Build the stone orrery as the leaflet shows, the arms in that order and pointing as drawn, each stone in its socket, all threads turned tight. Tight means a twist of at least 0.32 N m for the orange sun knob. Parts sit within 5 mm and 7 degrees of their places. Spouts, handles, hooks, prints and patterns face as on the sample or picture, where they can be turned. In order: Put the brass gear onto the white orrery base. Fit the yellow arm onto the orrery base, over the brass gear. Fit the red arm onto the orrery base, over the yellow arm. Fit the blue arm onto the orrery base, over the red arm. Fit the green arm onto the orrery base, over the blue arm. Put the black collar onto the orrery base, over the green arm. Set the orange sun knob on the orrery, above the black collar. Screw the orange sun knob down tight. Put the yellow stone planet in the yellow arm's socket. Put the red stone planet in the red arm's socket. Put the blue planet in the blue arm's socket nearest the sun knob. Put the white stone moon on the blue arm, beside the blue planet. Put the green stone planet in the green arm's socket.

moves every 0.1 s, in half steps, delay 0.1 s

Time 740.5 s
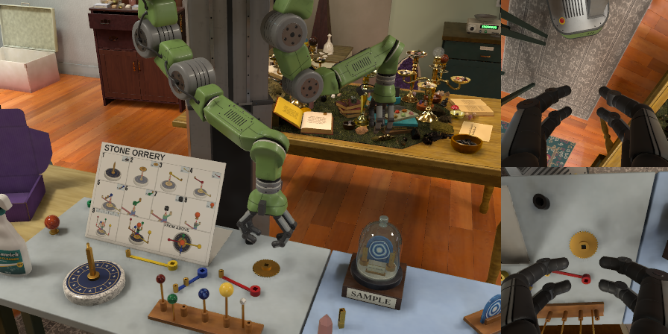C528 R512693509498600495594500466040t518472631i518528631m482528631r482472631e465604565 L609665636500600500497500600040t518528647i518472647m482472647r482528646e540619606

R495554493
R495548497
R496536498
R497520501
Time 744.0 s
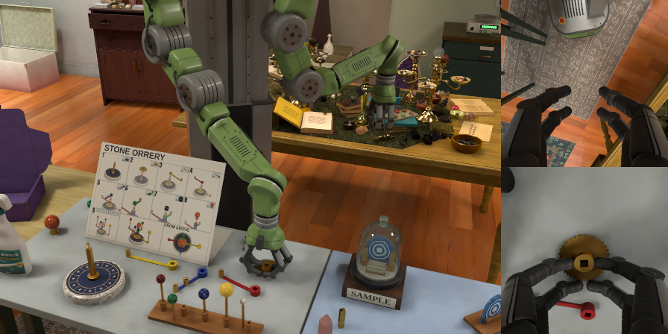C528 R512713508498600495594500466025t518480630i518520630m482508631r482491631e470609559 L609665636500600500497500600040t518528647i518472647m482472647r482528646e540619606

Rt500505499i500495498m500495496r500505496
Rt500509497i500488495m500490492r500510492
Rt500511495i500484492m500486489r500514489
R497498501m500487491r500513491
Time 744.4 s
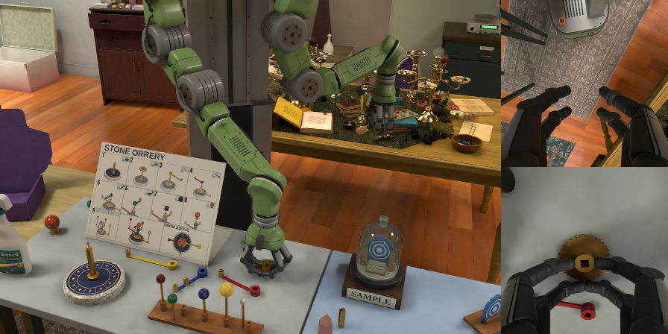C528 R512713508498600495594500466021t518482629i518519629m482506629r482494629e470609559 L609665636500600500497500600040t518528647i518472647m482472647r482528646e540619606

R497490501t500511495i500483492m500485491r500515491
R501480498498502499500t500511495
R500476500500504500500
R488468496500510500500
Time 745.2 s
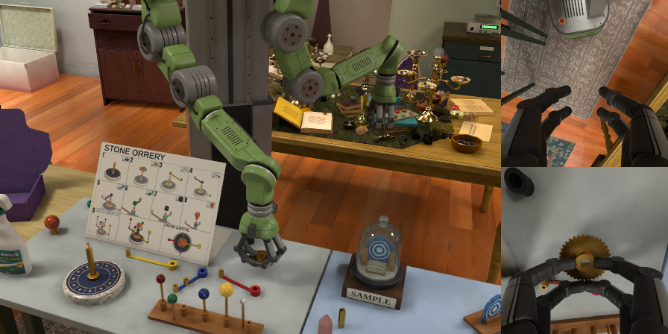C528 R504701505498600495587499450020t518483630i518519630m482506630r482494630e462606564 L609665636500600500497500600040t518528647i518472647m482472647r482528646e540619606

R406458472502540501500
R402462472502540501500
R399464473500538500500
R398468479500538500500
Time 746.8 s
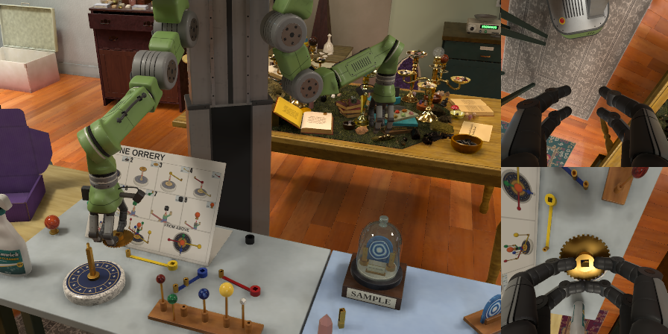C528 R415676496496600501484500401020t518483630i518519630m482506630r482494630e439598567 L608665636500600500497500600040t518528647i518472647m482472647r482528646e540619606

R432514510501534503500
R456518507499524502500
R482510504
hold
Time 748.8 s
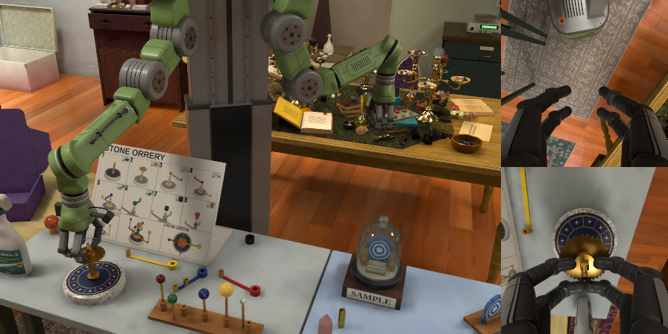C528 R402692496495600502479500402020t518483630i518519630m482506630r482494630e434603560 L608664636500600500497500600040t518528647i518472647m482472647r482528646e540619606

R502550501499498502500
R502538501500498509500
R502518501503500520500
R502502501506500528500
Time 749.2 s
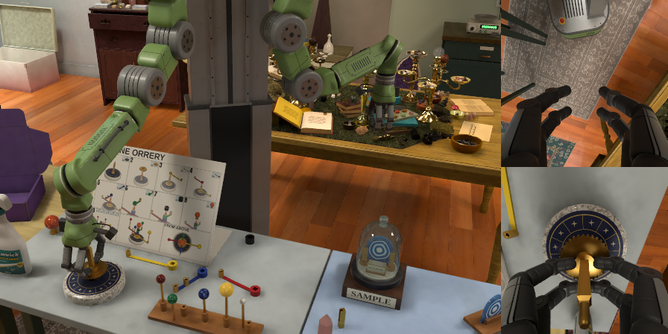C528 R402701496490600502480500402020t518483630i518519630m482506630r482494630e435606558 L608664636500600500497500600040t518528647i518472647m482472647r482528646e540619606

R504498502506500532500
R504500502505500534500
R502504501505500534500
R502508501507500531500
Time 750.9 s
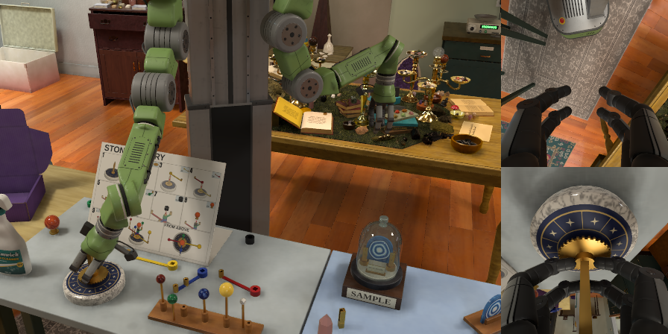C528 R401701496449586510480500402023t518481630i518520630m482507630r482492630e442608554 L608665636500600500497500600040t518528647i518472647m482472647r482528646e540619606

Rt500497500i500503500m500503499r500497499
Rt500491500i500510500m500513500r500487500
Rt500488502i500513501m500517500r500483500
Rt500488503i500514501
Rt500491503i500511501
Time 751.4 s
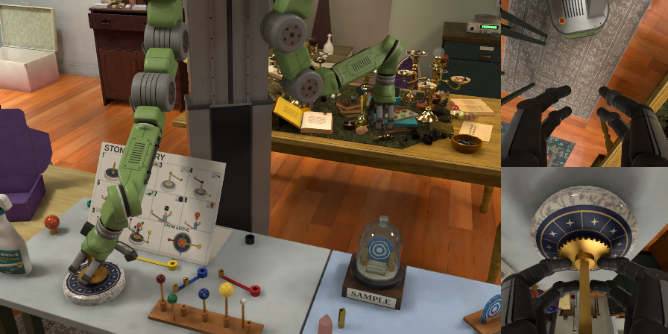C528 R401701496449586510480500402040t518473630i518529630m482520630r482480630e442608554 L608665636500600500497500600040t518528647i518472647m482472647r482528646e540619606

Rt500497501i500498501
Rt500501500i500494501
hold
Rt500503500
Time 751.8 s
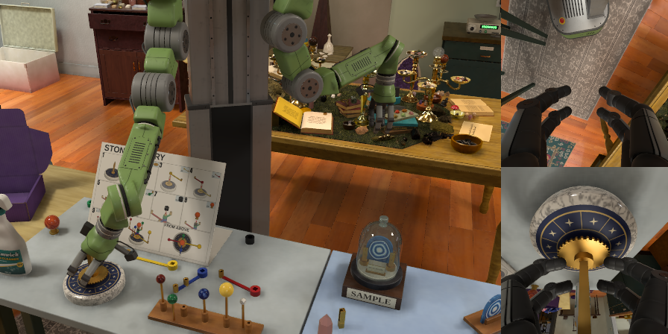C528 R401701496449586510480500402045t518470630i518531630m482525630r482475630e442608554 L608665636500600500497500600040t518528647i518472647m482472647r482528646e540619606

Rt500505500i500496500
Rt500505499i500495498m500494498r500506498
Rt500508497i500489496m500488495r500512495
Rt500510496i500485494m500484493r500516493
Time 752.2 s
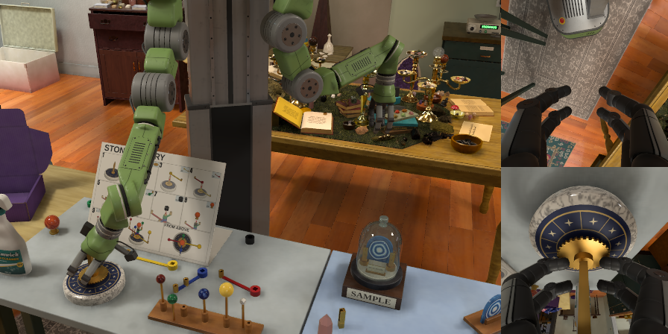C528 R401702496449586510480500402035t518475630i518526629m482523629r482477629e442609554 L608665636500600500497500600040t518528647i518472647m482472647r482528646e540619606

R499496502t500506498i500491497m500492497r500508497
R499478502t500495503i500506504m500510505r500490505
R501460503t500492504i500508505
R501448503t500493503i500508504
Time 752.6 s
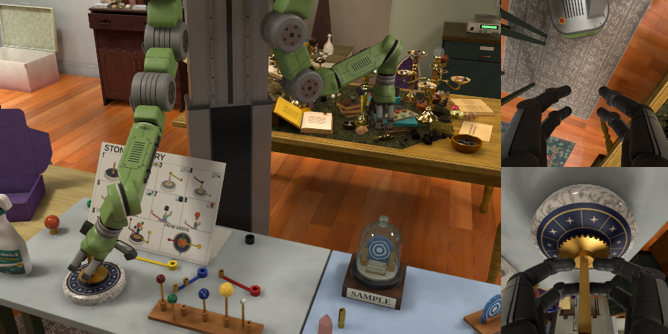C528 R401699496449586511480500402026t518478629i518521629m482517628r482483628e442607557 L608664636500600500497500600040t518528647i518472647m482472647r482528646e540619606

R499432502t500498501i500503501m500505501r500495501
R497414501
R506418483495512497500
R521444450481530493500
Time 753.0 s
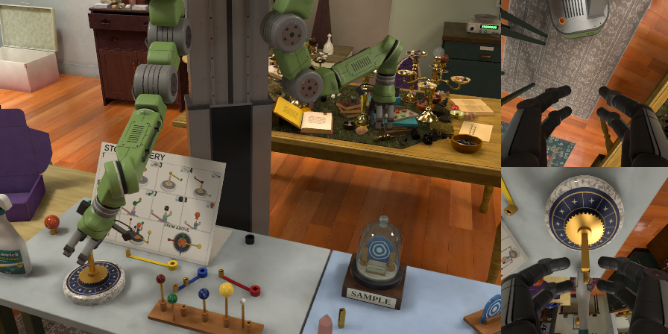C528 R401682496450586510479499402036t518474631i518526631m482525631r482475631e443603561 L608665636500600500497500600040t518528647i518472647m482472647r482528646e540619606

R531482423471544492500
R535520410470548489500
R533544405472548488500
R531554406472550488500
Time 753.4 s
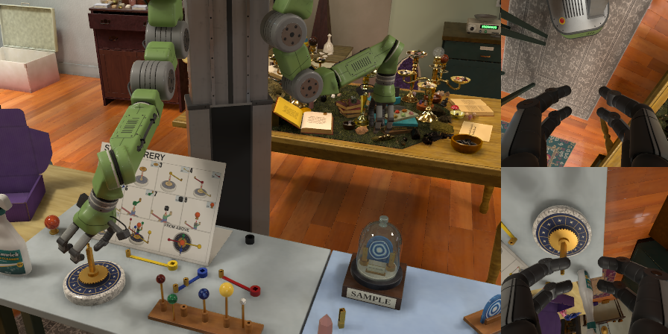C528 R408680479459591507449483416036t518474631i518526631m482525631r482475631e442599544 L608665636500600500497500600040t518528647i518472647m482472647r482528646e540619606

R523558420472550490500e494498416 Le500496500
R513556439476548490500
R505556455478546491500
R509548491477552488500e491506482
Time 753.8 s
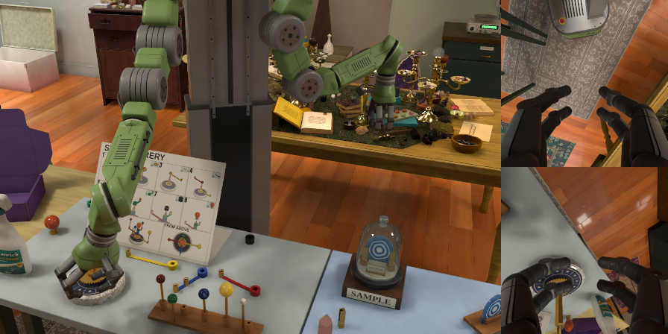C528 R413692463467594505421475445036t518474631i518526631m482525631r482475631e440596525 L608664636500600500497500600040t518528647i518472647m482472647r482528646e540619606

R520548535478558486500e498536544
R534536565480552487500e509554588
R546518578483542489500e516550608 Le502504501
R557506586486536488500
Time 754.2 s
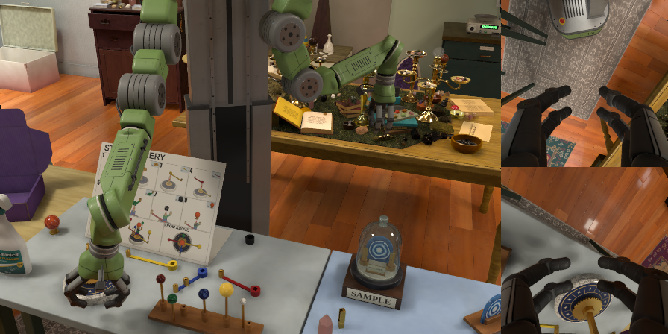C528 R419701470477597501404477484036t518474631i518526631m482525631r482475631e441606541 L608664636500600500497500600040t518528647i518472647m482472647r482528646e540619606

R565502588487532486500
R568500587489530487500
R570502588489530487500
R569502585491530486500
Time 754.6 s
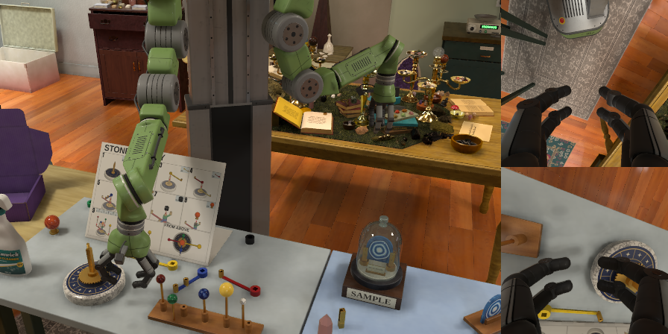C528 R433700489486599496401486510036t518474631i518526631m482525631r482475631e445611566 L609665636500600500497500600040t518528647i518472647m482472647r482528646e540620606

R568504582492528485500
R561506574493524487500
R548512561495522488500
R532512539496516491500
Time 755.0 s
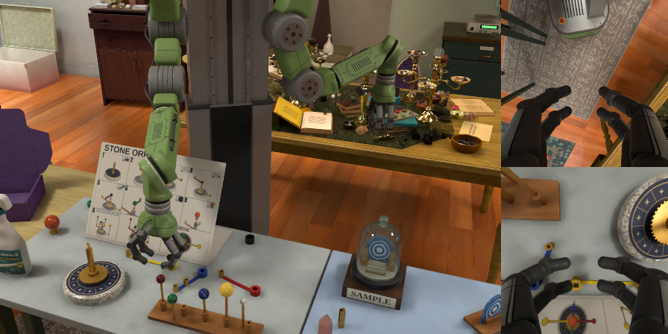C528 R447701505494599492405496530036t518474631i518526631m482525631r482475631e446611583 L608665636500600500497500600040t518528647i518472647m482472647r482528646e540620606

R514508516
hold
R498504499501500498500
hold
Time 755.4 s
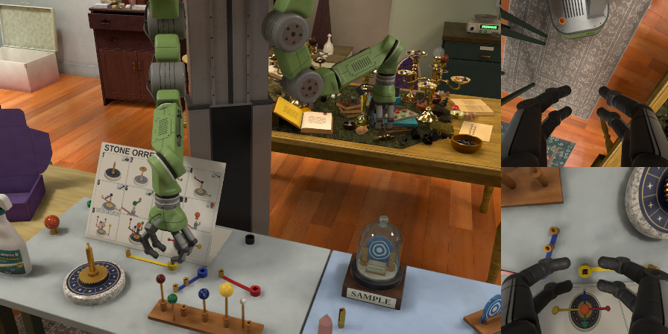C528 R451702509496599490406500535036t518474631i518526631m482525631r482475631e446611585 L608665636500600500497500600040t518528647i518472647m482472647r482528646e540620606

hold
R498518499
R498536499500498500500
R498540499
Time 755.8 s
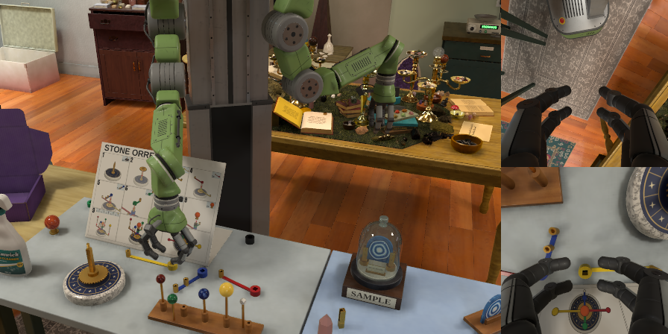C528 R450704508497599491406500535036t518474631i518526631m482525631r482475631e446612584 L608665636500600500497500600040t518528647i518472647m482472647r482528646e540620606

R498538499
R498532499
R500526500
R499516502
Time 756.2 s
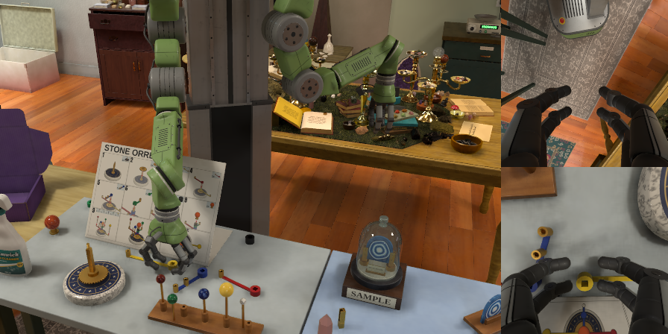C528 R450712508497600491406500535036t518474631i518526631m482525631r482475631e446614581 L608665636500600500497500600040t518528647i518472647m482472647r482528646e540620606

hold
hold
hold
Rt500508500i500495500m500496501r500505500
hold
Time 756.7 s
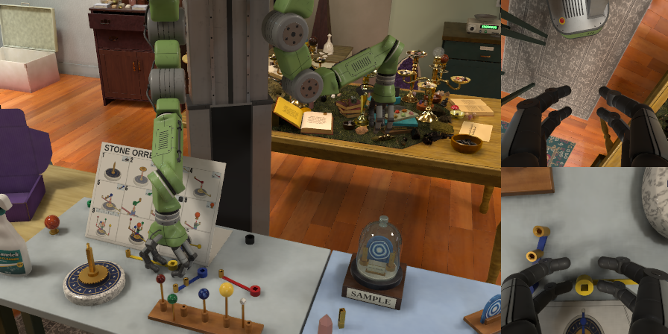C528 R450713508497599491406500535035t518475631i518526631m482525630r482475631e446614581 L608665636500600500497500600040t518528647i518472647m482472647r482528646e540620606

Ri500495500m500496501r500505500
Ri500495500m500495501r500505500
Ri500495500m500495501r500500499
Rt500501500i500495500m500495501r500499500
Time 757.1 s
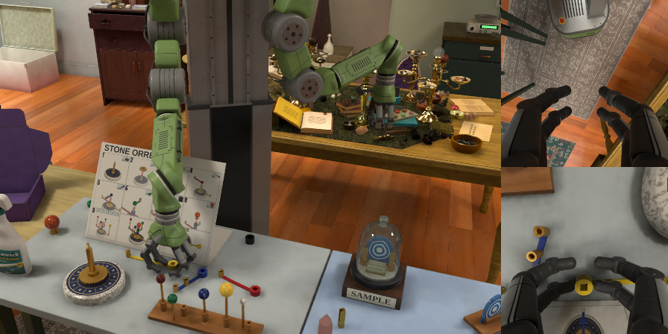C528 R450713508497599491406500535021t518482631i518520631m482520630r482480631e446614581 L608665636500600500497500600040t518528647i518472647m482472647r482528646e540620606

Rt500502500i500495500m500501500
Rt500503500i500495500m500501500
Rt500503500i500495500m500502500
Rt500504499i500494499
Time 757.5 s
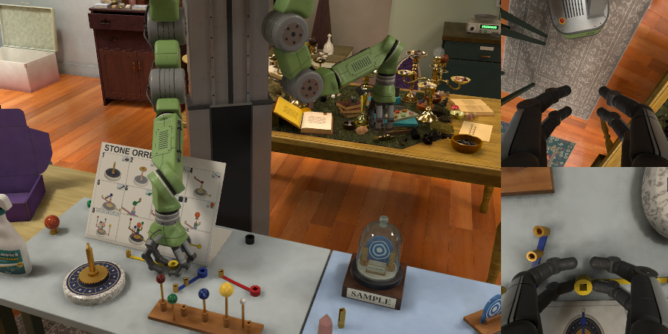C528 R450713508497600491406500535013t518485631i518514631m482518630r482478631e446614581 L608665636500600500497500600040t518528647i518472647m482472647r482528646e540620606

Ri500494500
Rt500503500i500495500
Rt500502500i500495500
Rt500502500
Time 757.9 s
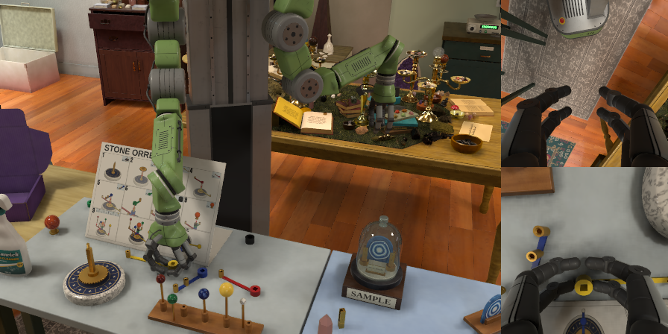C528 R450713508497599491406500535003t518488631i518508631m482519630r482478631e446614581 L608665636500600500497500600040t518528647i518472647m482472647r482528646e540620606

Rt500503500i500497500
Rt500503500
Rt500503500
Rt500503500
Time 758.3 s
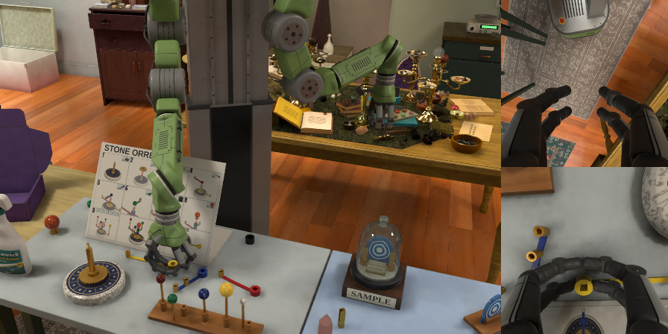C528 R450713508497599491406500535000t518492631i518505631m482519630r482478631e446614581 L608665636500600500497500600040t518528647i518472647m482472647r482528646e540620606

Rt500503499
Rt500504499
Rt500500499i500497498m500499500r500502499
Rt500500498i500495497m500497499r500504498
Rt500500498
hold
Rt500502499
Rr500503499
hold
hold
hold
hold
Ri500497498
Rt500501499
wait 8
Ri500498498
hold
hold
Ri500498499
hold
hold
hold
hold
hold
hold
R500498500
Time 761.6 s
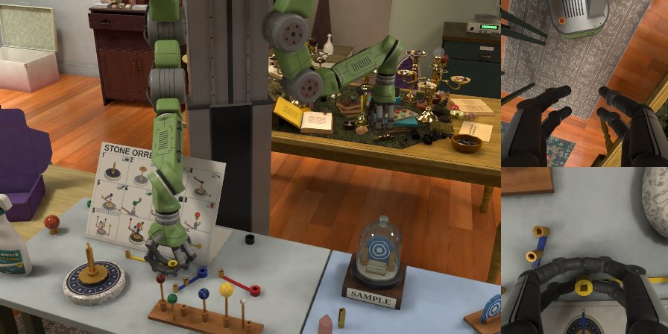C528 R450713508497599490406500535000t518491630i518504630m482518630r482479630e446614581 L608665636500600500497500600040t518528647i518472647m482472647r482528646e540620606

R500490500
R500482500500498500500
R500476500
R499468493502490501500
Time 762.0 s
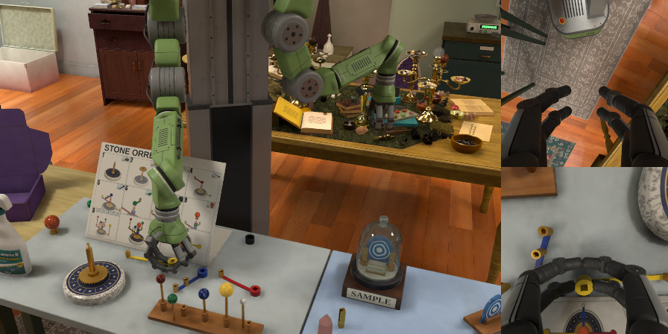C528 R450709508497599490406500534000t518491630i518504630m482518631r482479630e446613583 L608665636500600500497500600040t518528647i518472647m482472647r482528646e540620606

R498460481502476501500
R500448464503462504500
R500438448504452505500
R499428432507444504500
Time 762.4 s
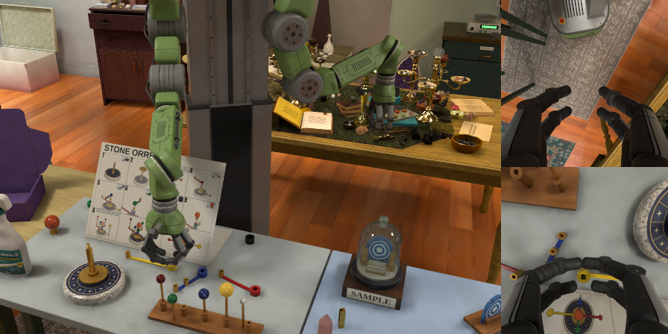C528 R450697501497600491400497508000t518491630i518504630m482516629r482482629e447610579 L608665636500600500497500600040t518528647i518472647m482472647r482528646e540620606

R497426427507438504500t500499500i500501500m500499501r500501501
R496430426507434504500t500502500m500497501r500504501
R495434427505432503500m500496501
R494438434505432503500t500503500m500496500r500504500
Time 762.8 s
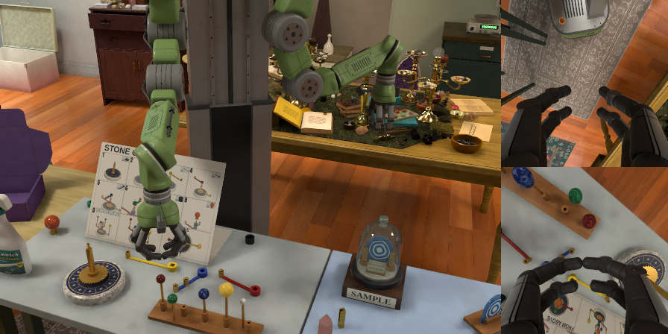C528 R450681485498600495409496460000t518492630i518506631m482514630r482484630e447606564 L608665636500600500497500600040t518528647i518472647m482472647r482528646e540620606

R492444442505432503500t500504500i500498500m500495500r500505500
R488454453506432501500i500498500m500495500r500505500
R483464467506432501500t500503500m500495500r500505500
R481476481504432500500m500495500r500505500
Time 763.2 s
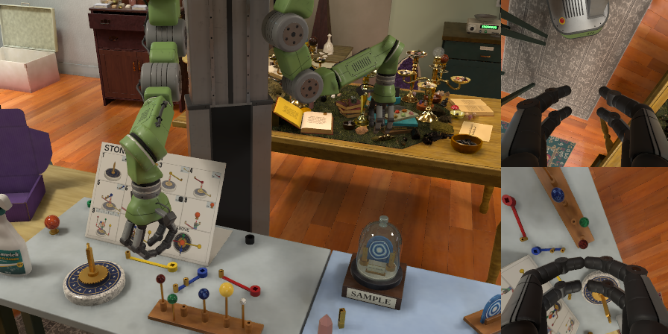C528 R447671474498600498440497420000t518494631i518507632m482508630r482489630e447601552 L608665636500600500497500600040t518528647i518472647m482472647r482528646e540620606

R478486495504432500500m500496500r500505500
R472494510504432500500m500497500r500505500
R466502523505432498500t500502498i500496497m500498499r500501499
R461510532504432497500t500503498i500494497m500497498r500502498
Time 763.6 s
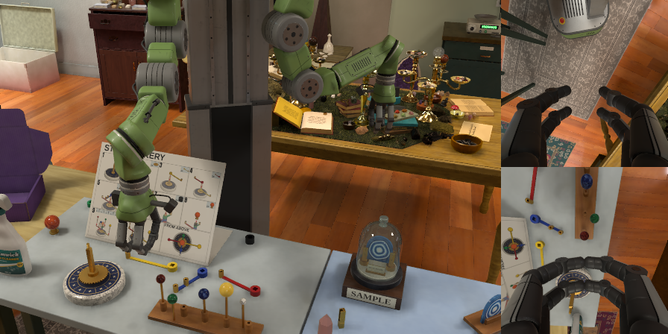C528 R441669476499600501488501401000t518494631i518507632m482506631r482493631e445602552 L608665636500600500497500600040t518528647i518472647m482472647r482528646e540620606

R456512538504432497500t500503498r500502498
R453514543505432498500i500495497m500497498
R448512543505432496500t500502498
R447512542505432496500i500496497
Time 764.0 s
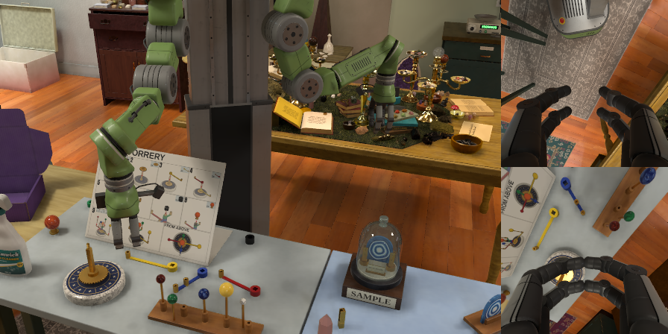C528 R431671484501600504538503408000t518494631i518506631m482506630r482493630e442605558 L608665636500600500497500600040t518528647i518472647m482472647r482528646e540620606

R443510540505432496500
R441508539505430496500
R440508539505430496500
R441510535505434496500t500502499i500497498
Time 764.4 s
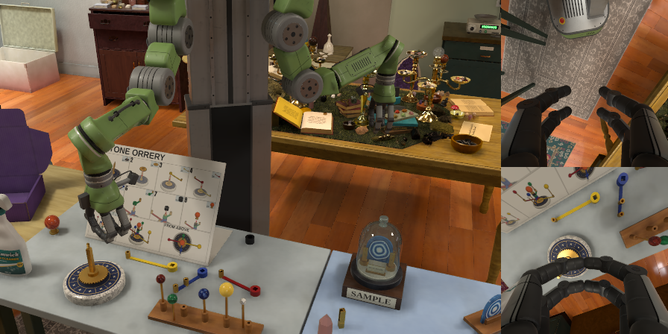C528 R419673493502600507579503439000t518494631i518506631m482506630r482493630e439607562 L608665636500600500497500600040t518528647i518472647m482472647r482528646e540620606

R445512532503436495500e488516510
R452520527503442495500t500501499
R465528520502454496500
R478524511501470498500
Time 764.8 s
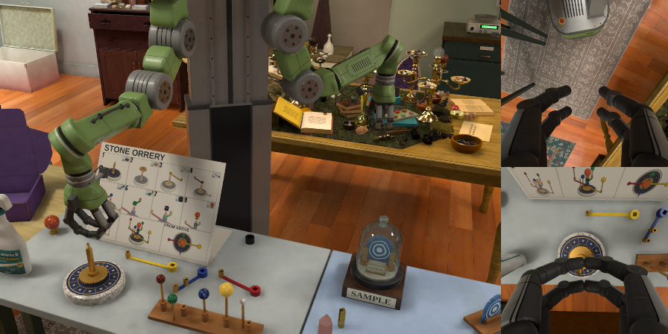C528 R408677499502599510597500477000t518493631i518506631m482506630r482493630e437611564 L608664636500600500497500600040t518528647i518472647m482472647r482528646e540620606

hold
R499504502
hold
hold
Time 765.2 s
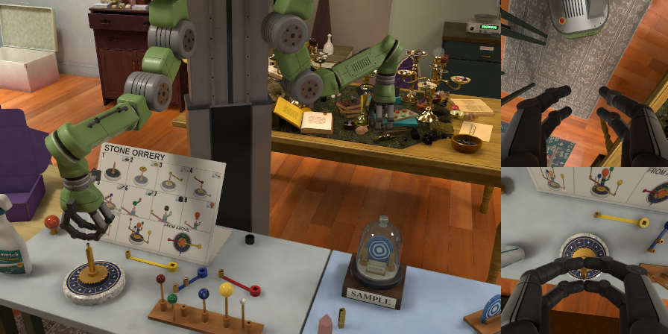C528 R407678499502599510598500483000t518493631i518506631m482506630r482493630e436611564 L608665636500600500497500600040t518528647i518472647m482472647r482528646e540620606

R520496508499506502500t500499499i500500499m500499499r500501499
R541494517496512503500t500491500i500509500m500508500r500493500
R562506523494516503500t500483500i500518500m500517500r500485500
R576524523494520503500t500482501i500520501m500519501r500483501
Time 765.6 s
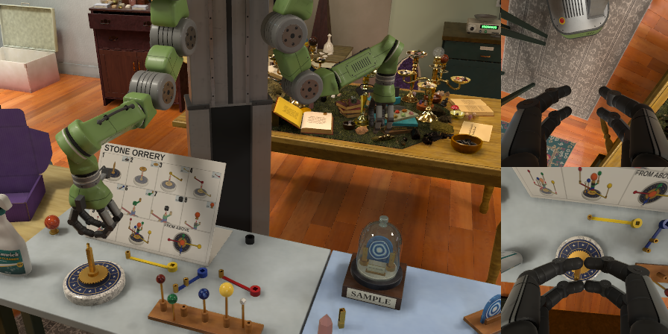C528 R415678502501600508597501475012t518485631i518513631m482512630r482487630e440612570 L608664636500600500497500600040t518528647i518472647m482472647r482528646e540620606

R583538518494524503500t500488500i500514500
R580550510491530504500t500495500m500507500
R576558505489534503500i500502500r500498500
R572562504489534503500
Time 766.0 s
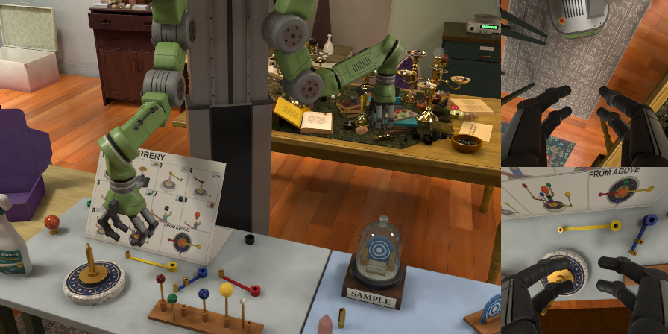C528 R433687504498600502589503455037t518473631i518526631m482525631r482475631e445615579 L608665636500600500497500600040t518528647i518472647m482472647r482528646e540620606

R569560511489532503500t500501500
R562554519490526502500i500499500
R550546521491520500500t500501500
R535538516494514499500t500501500
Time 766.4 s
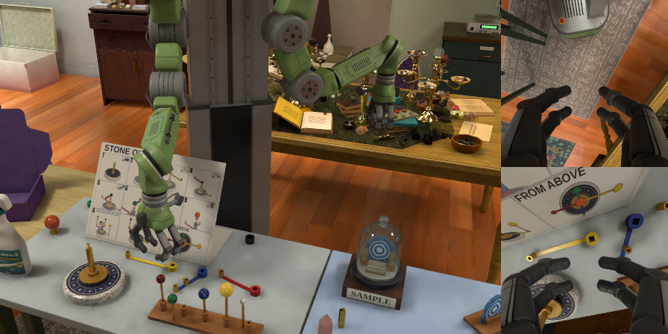C528 R446699507495600496578501437036t518474631i518526631m482525630r482475631e446617584 L608665636500600500497500600040t518528647i518472647m482472647r482528646e540620606

R518524509
R504510502
hold
hold
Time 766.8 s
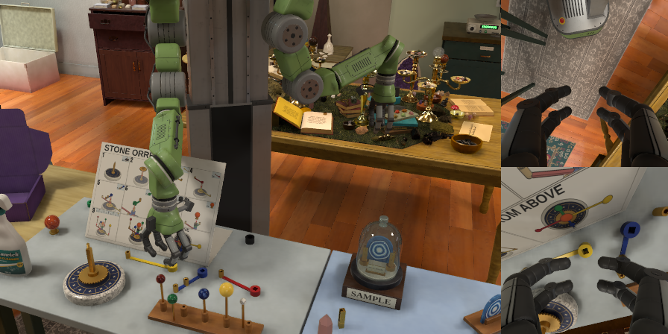C528 R449702508495600495576500435035t518475631i518526631m482525630r482475631e446617585 L608665636500600500497500600040t518528647i518472647m482472647r482528646e540620606

R500518500
R503536499500498500500
R503540499
R501538498
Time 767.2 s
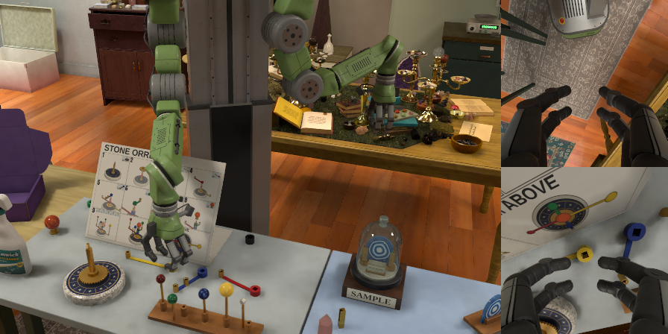C528 R449707508495600495577501436035t518475631i518526631m482525630r482475631e446618583 L608665636500600500497500600040t518528647i518472647m482472647r482528646e540620606

R500534500498498499500
R500526500
R499516502
hold
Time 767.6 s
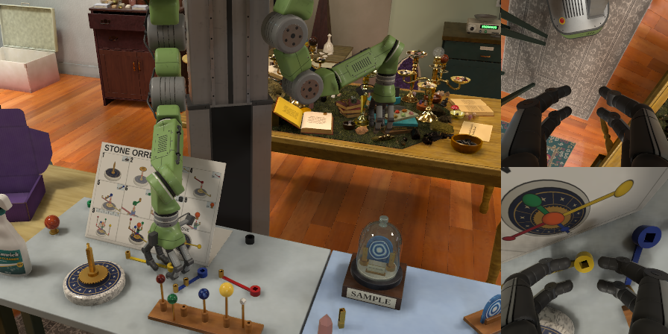C528 R449713508496600494577500436035t518475631i518526631m482525630r482475631e446619581 L608665636500600500497500600040t518528647i518472647m482472647r482528646e540620606

R499502502
hold
Rt500502500i500497500m500497500r500503500
Rt500505500i500495500m500495500r500505500
Ri500495500r500505500
Ri500495500m500495500r500505500
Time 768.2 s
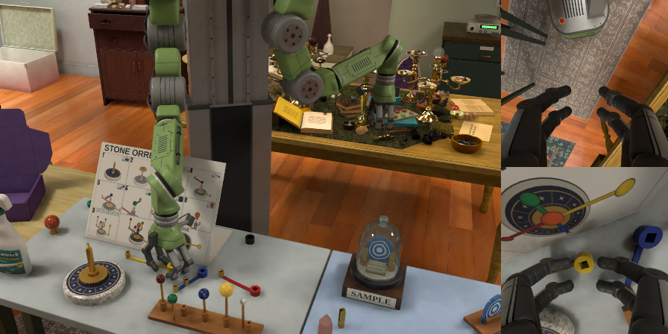C528 R449713508496600494577500436029t518478631i518523631m482522630r482478631e446619581 L608665636500600500497500600040t518528647i518472647m482472647r482528646e540620606

Rt500502500i500495500m500495500r500505500
Rt500502500i500495500m500495500r500505500
Rt500498500i500500499m500495500r500505500
Ri500500499m500495500r500505499
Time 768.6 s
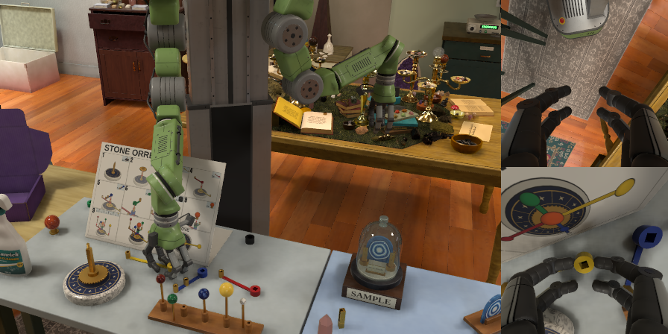C528 R449713508496600494577500436023t518480631i518519631m482517630r482484631e446619581 L608665636500600500497500600040t518528647i518472647m482472647r482528646e540620606

Rm500495500r500505499
Rm500495500r500505500
Rm500495500r500505500
Rm500495500r500505500
